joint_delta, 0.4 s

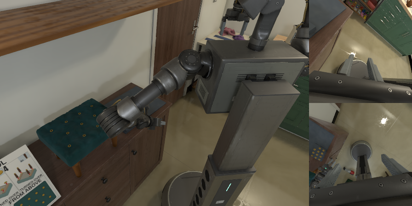R joints 159 8 -123 113 -40 55 -160, 380 -70 581, 0 0 -100, 0 -100 0, 110. L joints -55 55 0 120 -21 5 48, 206 315 86, 46 -65 -60, -54 -74 39, 37. Torso joints 876. Base. Camera -652 525 970, 76 -14 -64, -14 -99 6

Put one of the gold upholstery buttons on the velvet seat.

R500501500500500500500500 L773622367531262410551500 B500500500
